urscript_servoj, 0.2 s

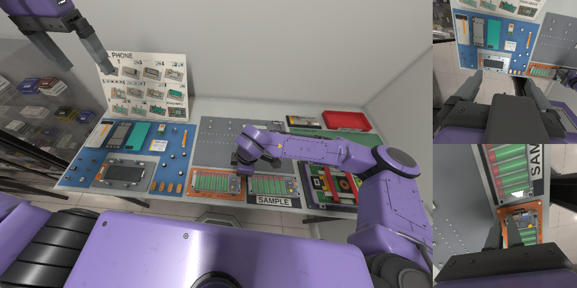R joints 76 36 97 129 41 118 142, 333 -59 861, 0 0 -100, -100 0 0, 15. L joints 170 55 41 94 6 -143 84, 406 347 1198, 0 0 -100, 0 -100 0, 94. Torso joints 681. Base. Head 7 58. Camera 118 9 1382, 53 7 -85, 12 -99 0
servoj([1.3294, 0.6312, 1.6901, 2.2560, 0.7098, 2.0599, 2.4825]) # right
rq_move(214) # right
servoj([2.9622, 0.9530, 0.7184, 1.6477, 0.1023, -2.4954, 1.4727]) # left
rq_move(0) # left
set_torso([0.681])
set_base([0.000, 0.000, 0.0000])
set_head([0.1238, 1.0111])

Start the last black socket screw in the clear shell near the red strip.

servoj([1.4053, 0.6986, 1.6605, 2.1647, 0.8001, 1.9906, 2.0152]) # right
servoj([2.9602, 0.9527, 0.7195, 1.6480, 0.1007, -2.4937, 1.4722]) # left
set_base([0.000, 0.000, 0.0004])
